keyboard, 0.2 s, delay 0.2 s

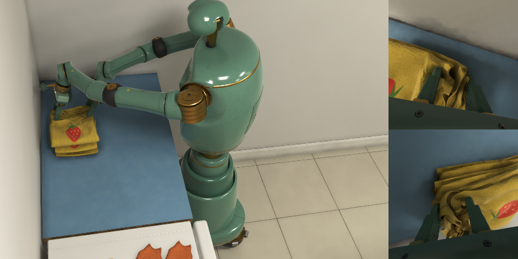R -311 1548 1503, -36 87 -33, 35 -20 -91, 39. L -445 1548 1468, -25 92 -31, -32 23 92, 39. Base. Camera 1620, 7 73 68, 100 -10 0

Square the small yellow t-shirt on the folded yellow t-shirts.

R> a2 w7 i2 e1 j1 z20 L> a2 w7 i2 e1 j1 z20
